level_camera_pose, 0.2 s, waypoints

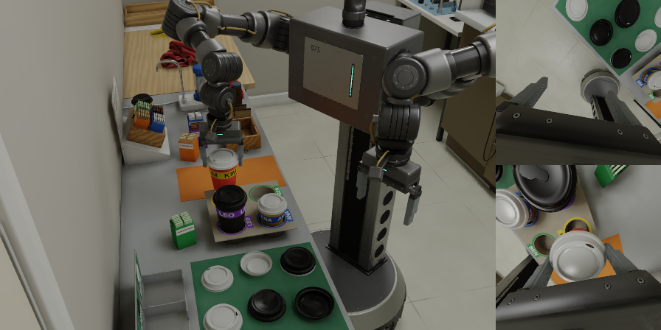R -98 780 1144, 0 100 0, -100 0 -2, 91. L 271 673 804, 0 100 0, -66 0 75, 110. Base. Camera 955, -2 57 82, 100 3 0
R476695536500600500400500498091 L568668451500600500434500575110 B500500500

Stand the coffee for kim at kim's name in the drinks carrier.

R476699534500600500400500498088
